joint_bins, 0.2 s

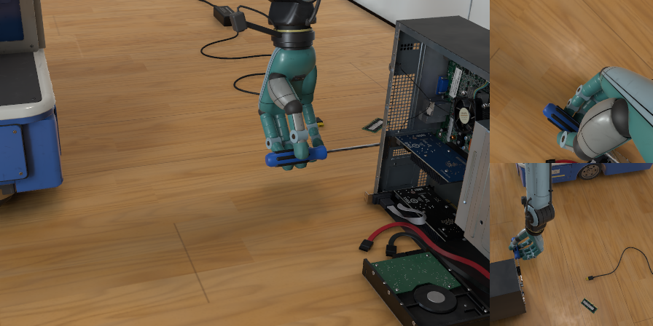R joints -82 85 28 48 -34 22 -72, 438 614 96, 75 4 -66, -65 -8 -75, 18, tips 19 38 148, 26 75 149, 5 74 150, -15 71 144, -33 71 130. Camera 1283 236 573, -83 29 -47, 32 95 3

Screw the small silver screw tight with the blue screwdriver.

138 132 111 143 196 122 54 8 128 128 128 128 128 128 128 128 128 128 128 128 128 128 128
